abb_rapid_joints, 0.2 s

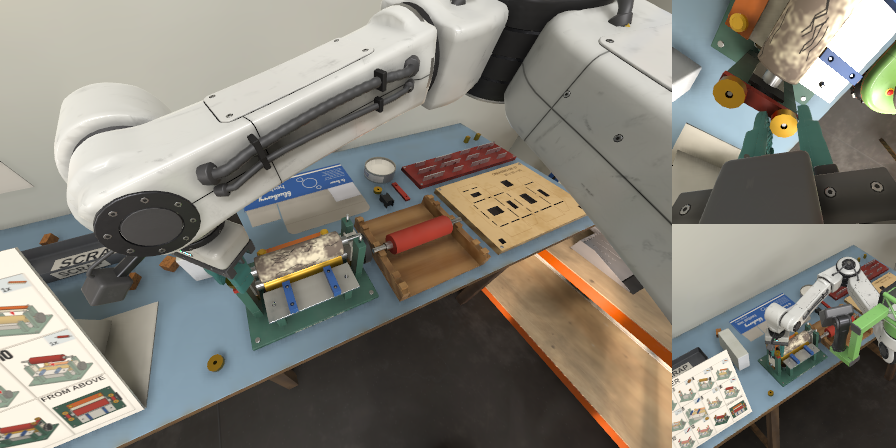R joints 22 102 -94 123 98 -80 147, 724 237 160, 0 0 -100, -73 -68 0, 28. Torso joints 362. Base. Head -25 50. Camera 512 162 479, 58 -27 -76, -43 -91 0
MoveAbsJ [21.8,102.1,-94.4,123.2,97.8,-80.0,147.1], vmax, fine, tool0;
g_MoveTo 27.9;
Set_torso [361.7];
Set_base [0.0,0.0,0.0];
Set_head [-25.2,49.8];

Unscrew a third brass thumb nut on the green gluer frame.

MoveAbsJ [21.9,101.1,-93.6,123.4,97.2,-81.1,119.9], vmax, fine, tool0;
g_MoveTo 0.0;
Set_base [0.1,-0.1,0.0];
